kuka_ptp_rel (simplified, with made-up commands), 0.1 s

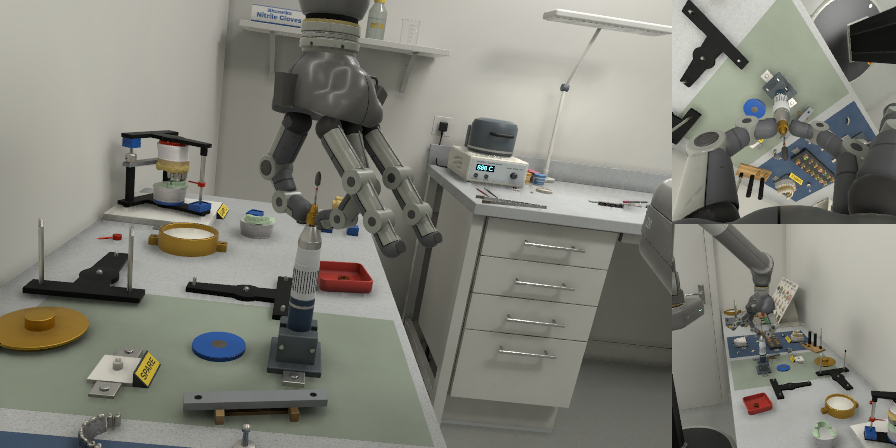R joints 57 34 62 124 -54 57 -143, 479 -33 1026, -5 2 -100, -92 39 5, 12, tips 0 -20 158, 30 125 157, 0 16 160, -30 124 157. Torso joints 852. Camera 293 502 1181, 28 -92 -26, -94 -32 13

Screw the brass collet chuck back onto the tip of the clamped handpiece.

GRIP(9.4)
SET_middle({middle_x 0.0, middle_y -1.1, middle_z 0.0})
